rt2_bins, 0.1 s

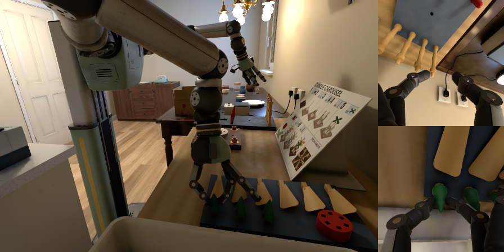R 424 -498 66, 5 -34 -94, 100 6 3, 12, tips 0 -17 145, 23 92 138, 0 13 146, -23 92 138. L 716 273 241, 39 10 -92, -25 97 0, 34, tips 0 27 145, 23 -103 129, 0 -25 147, -23 -103 129. Base. Camera 389 -868 371, -4 95 -32, 100 3 -5

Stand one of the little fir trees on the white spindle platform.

0 128 128 130 128 128 128 255 128 128 128 128 127 128 128 128 128 128 127 128 128 128 128 128 128 128 184 128 128 128 128 128 128 128 128 128 128 128 128 128 128 128
